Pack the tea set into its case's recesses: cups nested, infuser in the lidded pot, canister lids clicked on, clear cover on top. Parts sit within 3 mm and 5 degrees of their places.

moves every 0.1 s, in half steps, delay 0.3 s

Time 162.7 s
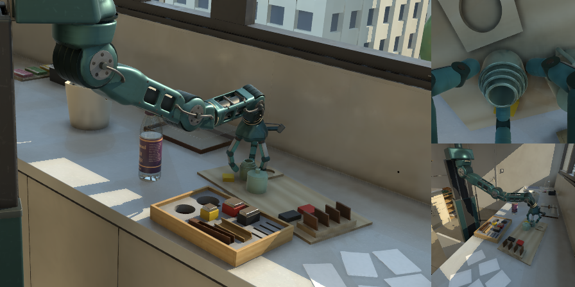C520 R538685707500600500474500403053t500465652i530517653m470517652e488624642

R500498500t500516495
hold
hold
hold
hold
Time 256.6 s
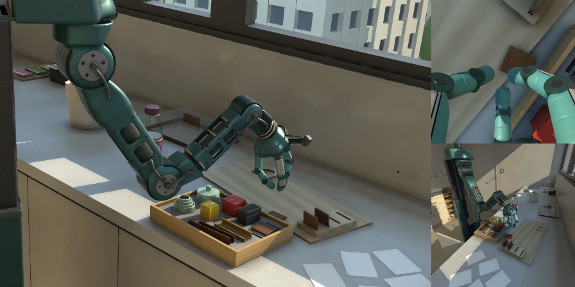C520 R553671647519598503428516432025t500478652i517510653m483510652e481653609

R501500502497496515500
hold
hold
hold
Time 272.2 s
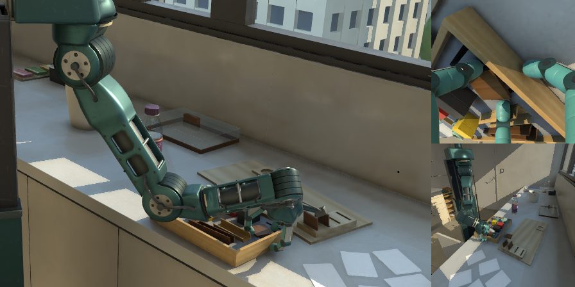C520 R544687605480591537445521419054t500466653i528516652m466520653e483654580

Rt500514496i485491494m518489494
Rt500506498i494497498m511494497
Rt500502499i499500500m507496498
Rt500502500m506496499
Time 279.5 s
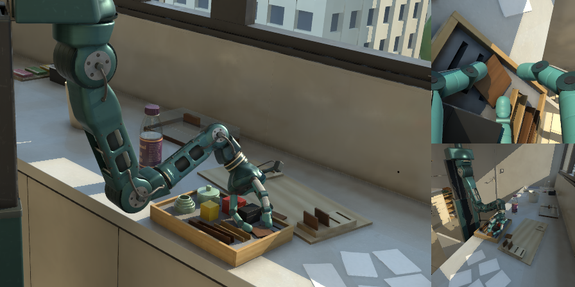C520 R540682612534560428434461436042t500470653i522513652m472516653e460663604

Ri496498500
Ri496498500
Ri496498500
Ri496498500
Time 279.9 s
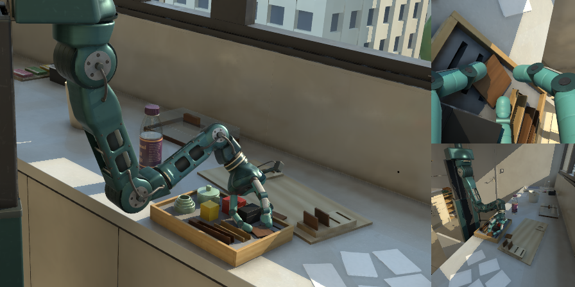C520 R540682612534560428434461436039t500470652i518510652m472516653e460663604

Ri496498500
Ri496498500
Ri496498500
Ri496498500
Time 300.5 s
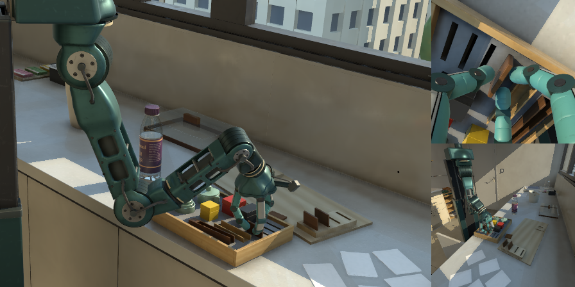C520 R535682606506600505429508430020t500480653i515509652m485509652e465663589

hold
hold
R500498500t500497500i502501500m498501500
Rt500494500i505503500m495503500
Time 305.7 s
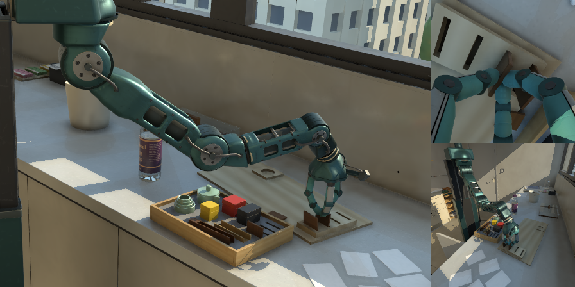C520 R581682632500600500418500443003t500486653i507504651m494504652e503633605

Ri492493495m510492494
R500496500i492493494m510492493
R497472500t500514493i492492494m510492493
R492444496500498500500i492492494m509492493
R472424484502496499500i493492494m509491493
R448424471502494499500i493492494m509491493
R422450458502490499500i493492494m509491493
R404482449502488499500i493491495m508491493
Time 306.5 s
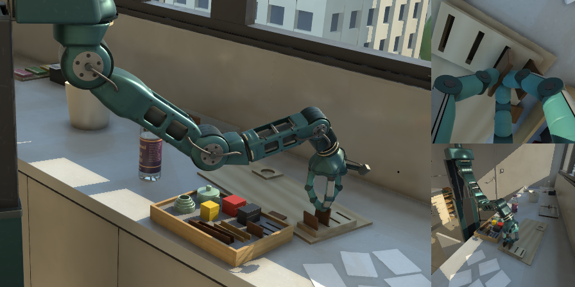C520 R580674632500600500419500442003t500486653i507504651m494504652e503634605

R396506445500488500500i493491495m508491494
R396514445500488500500i494491495m508491494
R401518449501488502500i494491495m508491494
R411522451501490502500i494491495m508491494
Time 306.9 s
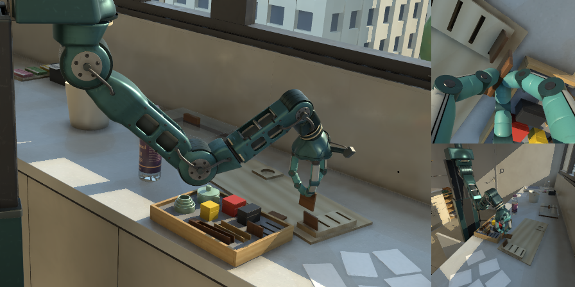C520 R563666623503600502423503436003t500486653i507504651m494504652e492647598

R431524463501492502500i494491495m508490494
R454526475t500515493i494491495m507490494
R477518488501498502500i494491495m507490494
Ri495491495m507490494
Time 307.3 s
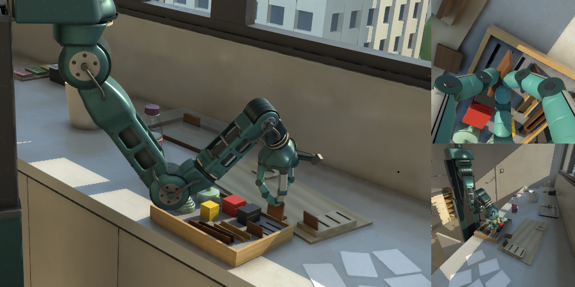C520 R543669613503600503428504431003t500486653i507504651m494504652e479657592

Ri495491495m507490494
Ri495491495m507490494
Rt500515492i495491495m506490494
Ri495491496m506490495
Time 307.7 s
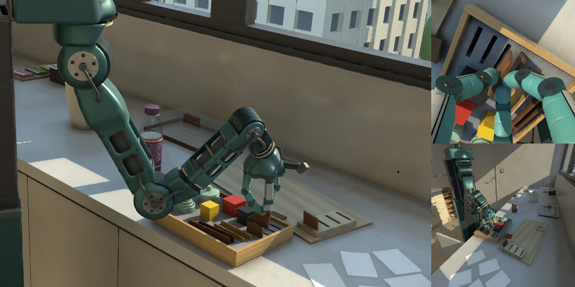C520 R539672610503600504429505430003t500487653i507504651m493504652e475659591

R500502500i495491496m506490495
R500508500500500497500i496491496m506490495
R500512500i496491496m506490495
R500512500502500496500i496491496m506490495
R500512500i496491496m506490495
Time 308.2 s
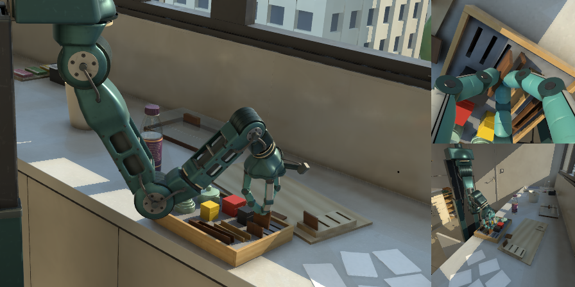C520 R539673610503600504429505430003t500487653i507504651m493504652e475659591

R499512498502500499500i496491496m506490495
R500512500i496491496m506490495
R500512500i496491496m506490495
R500512500i496491496m506490495
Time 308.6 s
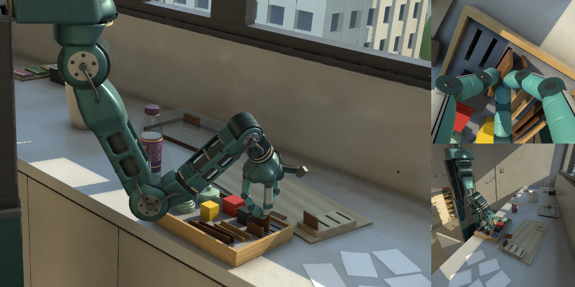C520 R539675610505600505429507430003t500487653i507504651m493504652e472660591

R500512500i496491496m506490495
R500512500t500516492i496491496m506490495
R500512500i496491496m506490495
R500512500i496491496m506490495
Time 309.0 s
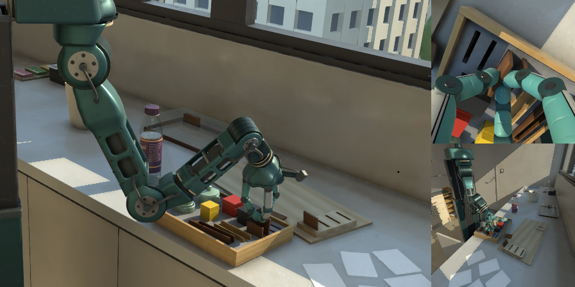C520 R539678610505600505429507430003t500487653i507504651m493504652e471661590

R500512500i496491496m506490495
R500510500i496491496m506490495
R500510500i496491496m506490495
R500510500i496491496m506490494
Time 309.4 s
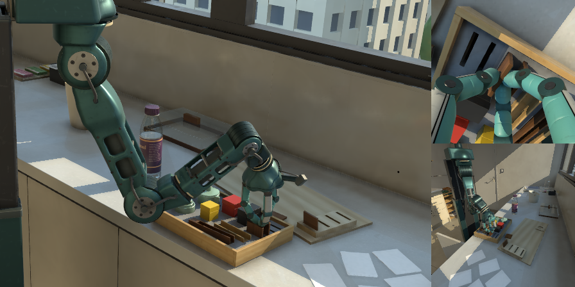C520 R539681610505600505429507430003t500487653i507504651m493504652e470661590

Ri496491496m506490494
Ri496491496m506490494
R500500500i496491496m505490495
Ri496491496m505490495
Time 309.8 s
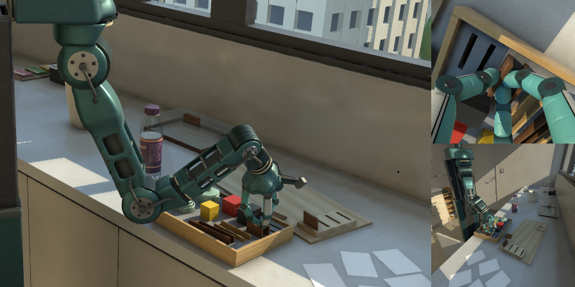C520 R539682610505600505429507430003t500487653i507504651m493504652e469662590

Ri496491496m506490495
Rt500513494i489493493m513493492
hold
hold
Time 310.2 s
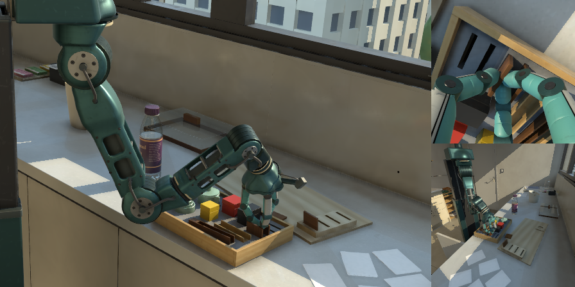C520 R539682610505600505429507430003t500487653i507504651m493504652e469662590

Rt500507497i494497497m506496497
Rt500501500i501500500m499500500
Rt500499500
R500500500t500499500i502501500m498501500
Rt500499499i502501500m498501500
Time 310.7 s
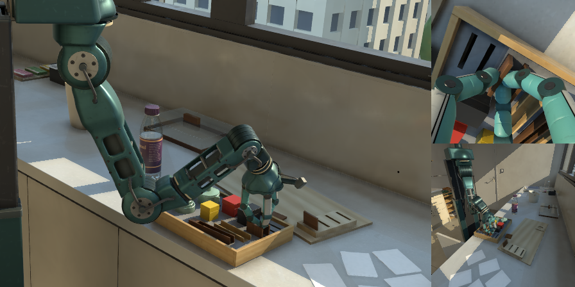C520 R539682610505600505429507430003t500486653i507504651m493504652e469662590

Rt500498499i503502500m497502500
Rt500496499i504503500m496503500
Ri505503500m495503500
Rt500499500
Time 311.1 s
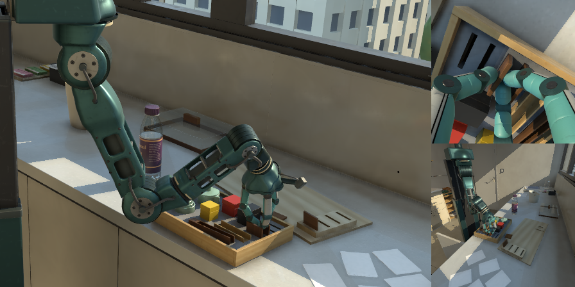C520 R539682610505600505429507430007t500484654i508505651m492505652e469662590

Rt500501500
Ri503502501m497502501
R500500500m497502501
hold
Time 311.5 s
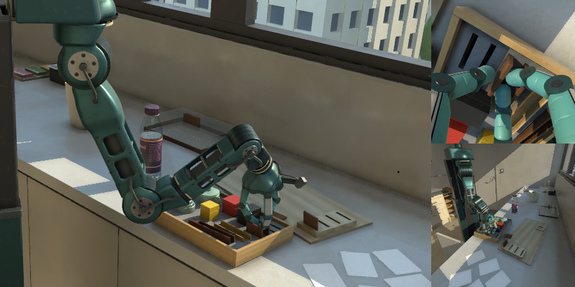C520 R539682611505600505429507430014t500481653i512507650m489507651e469661590

R500500500
Ri501501501m498501501
hold
Ri501500501
Ri500500501m499501501
hold
Ri500500501m500500501
Rm500500501
Rm500500501
Ri499500500
hold
Rm501500500
hold
R500500500
R500496500i500500499
R500492500
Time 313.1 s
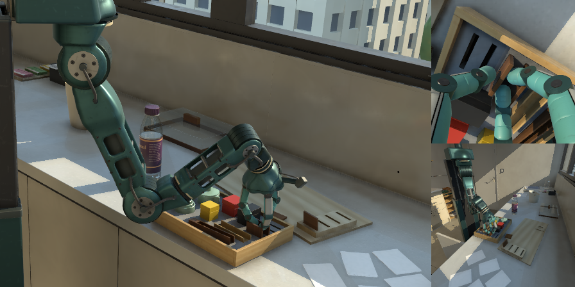C520 R539681611505600505429507430014t500481653i512507652m488507652e469661590

R500488500m499501500
R500484500t500501500i502501501m498501500
R500480500
R507474502i502501501m498501500
R518466509500502500500
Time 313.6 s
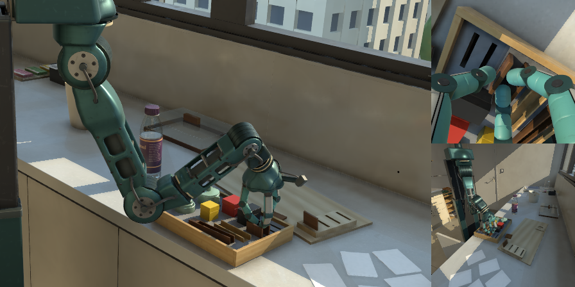C520 R539680611505600505429507430015t500481653i512507651m488507652e470661590

R539468520498506501500
R565480532498508504500i501501500
R584492543497510505500
R592498546495512504500
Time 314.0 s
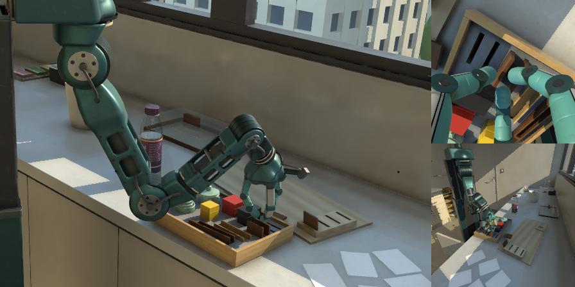C520 R541675611505600505429507430017t500482653i514508652m486508652e474659591

R588498544497512503500
R578498539497512503500
R567498531498510501500
R551500525499508498500
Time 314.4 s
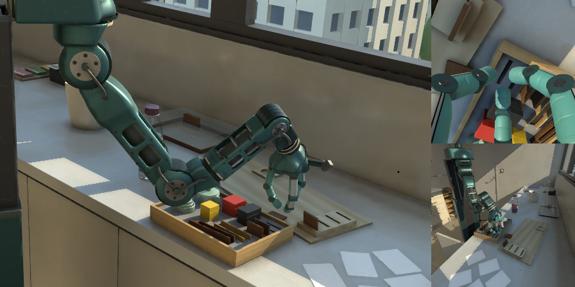C520 R557672619502600502424503435018t500482653i515508652m486508652e488651597

R533500515499504498500
R514500507
hold
hold
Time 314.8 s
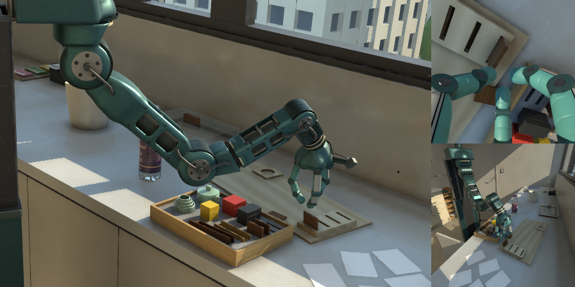C520 R572672626500600500419500441018t500482653i515509652m486508652e499640602

hold
R499518498t500495499i505503500m495503500
R499536498t500493499i507504500m493504500
R499542498
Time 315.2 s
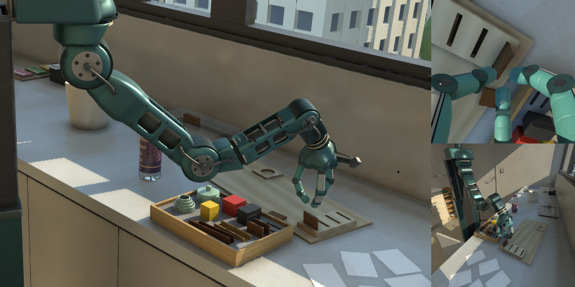C520 R573672627500600500419500441018t500482653i515509652m486508652e499639602

R499536498t500496500
R500528500
R500518500
R500510500
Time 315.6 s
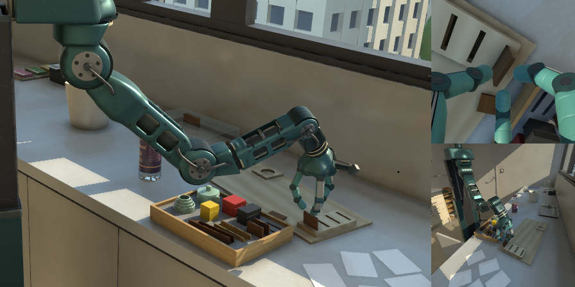C520 R573679627500600500419500441031t500476652i521512652m480512652e497642602

hold
hold
hold
Rt500504500i496498500m504497500
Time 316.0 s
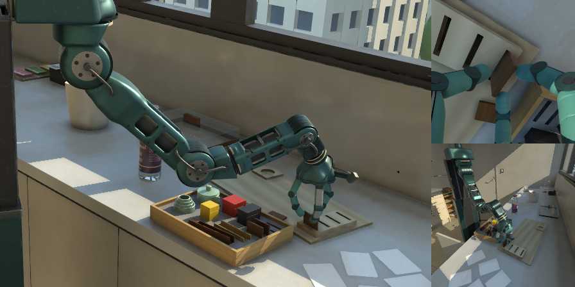C520 R573682627500600500419500441033t500475652i522513652m479512652e496642602

hold
Rt500504500
Rt500504500i496498500m505497500
Rt500504500i496498500
Rt500504500m505497500
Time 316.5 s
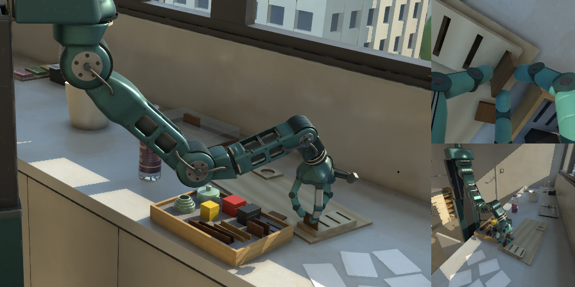C520 R573682626500600500419500441026t500479652i519511652m482510653e496642602

Rt500504500i496498500m505497500
Rt500504500i496498500m505497500
Rt500504500i496498500m505497500
Rt500504500i496498500m505497499
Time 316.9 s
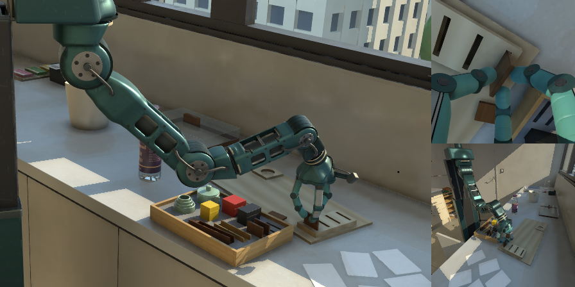C520 R573682626500600500419500441017t500483652i515509652m486508653e496642602

Rt500499500i496498500m501499499
Rt500499500i496498500
Ri495497500
Ri495497500
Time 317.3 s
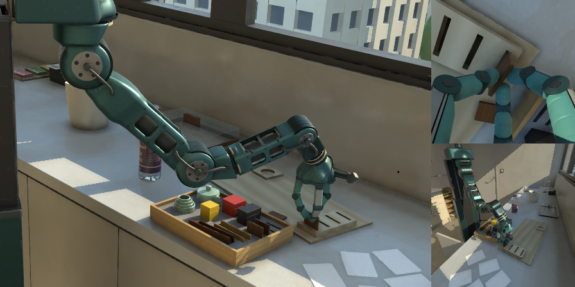C520 R573682627500600500419500441009t500486653i512507653m491505653e496642602

Ri495497499
Rt500504498i496498497m503498498
Rt500509496i492495494m508495495
Rt500513494i488493491m513492492
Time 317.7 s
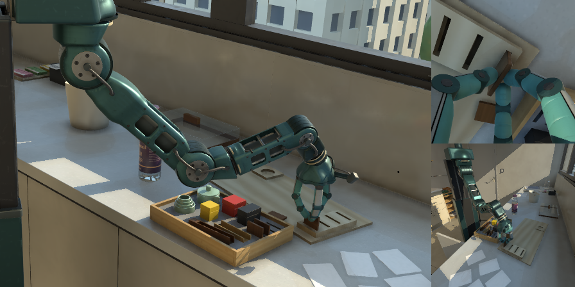C520 R573682626500600500419500441007t500484653i507504653m491505652e496642602

hold
hold
R497476500
R492452496
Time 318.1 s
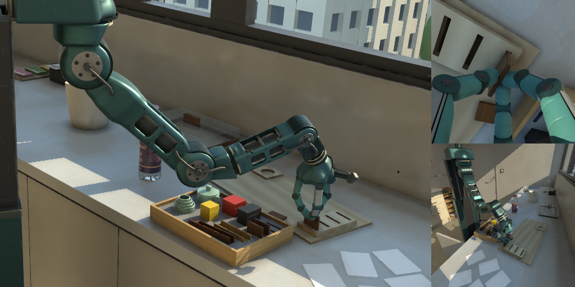C520 R573682627500600500419500441003t500486652i506503652m493504651e496642602

R469442487502496499500
R441448476502490499500
R418462466502486499500
R410478462502486499500
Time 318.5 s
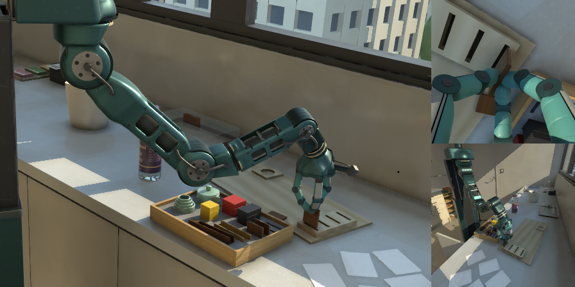C520 R570674626501600500420501441003t500486652i506503651m493504650e496643601

R413496463502486499500
R421508466502488499500
R440516474501490502500
R460520483501492502500i490494493
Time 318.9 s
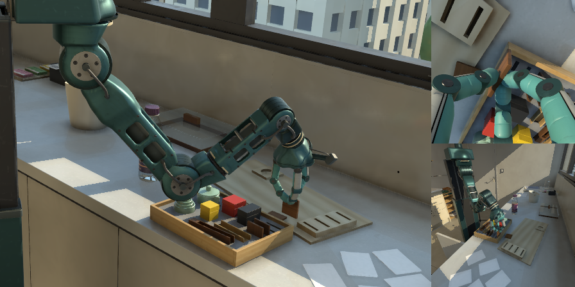C520 R555669619503600502425503434003t500486652i506503651m493504650e489650598

R481514492
hold
hold
hold
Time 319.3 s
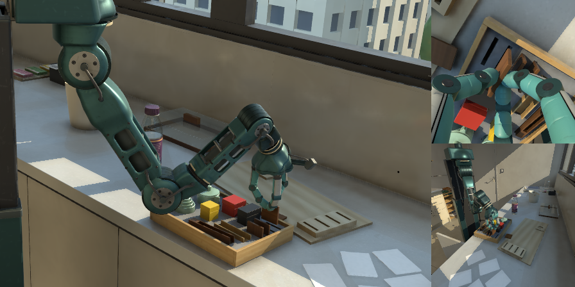C520 R543672615504600503430505429003t500486652i506503651m493504650e478657593

R500504500
R500508500498500501500
R500510500
R501512502498500501500
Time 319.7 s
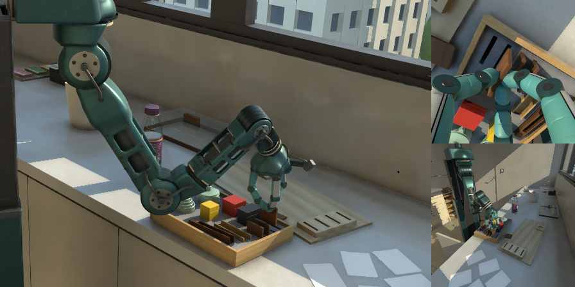C520 R543672615503600503430504429003t500486652i506503651m494504650e478657593

R498512501
R498512501
R500512500
R500512500
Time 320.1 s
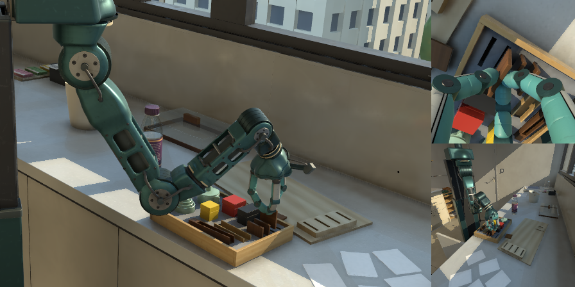C520 R543675615502600502430503429003t500486652i506503651m494504650e477657593

R500510500t500512494i490494494
R500512500
R500500500
R500496500
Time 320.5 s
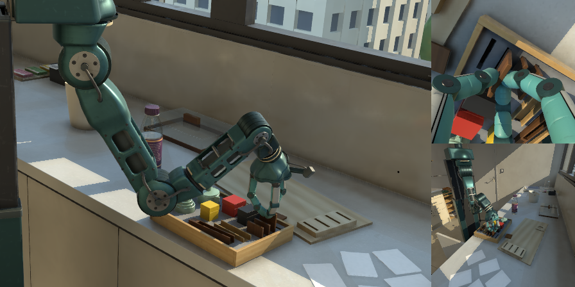C520 R543677615503600502430503429002t500486652i506503651m494504650e477658593

hold
hold
hold
hold
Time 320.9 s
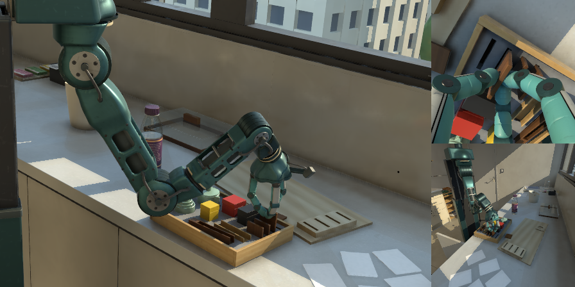C520 R543677615502600502430503429002t500486652i506503651m494504650e477658593

R500490500
R500482500i491494495
R500484500
R500494500
